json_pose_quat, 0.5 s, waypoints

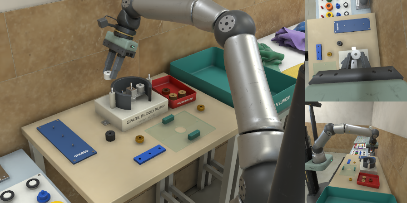R 653 -33 167, 1 45 -90, 100 -1 0, 27. Camera -239 576 710, 64 -57 -52, -66 -75 1
{"arm": {"position": [0.653, -0.033, 0.167], "rotation": [0.160, -0.690, -0.687, -0.164], "gripper": 0.027}}

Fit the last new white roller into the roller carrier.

{"arm": {"position": [0.634, -0.072, 0.131], "rotation": [0.160, -0.690, -0.687, -0.162], "gripper": 0.000}}
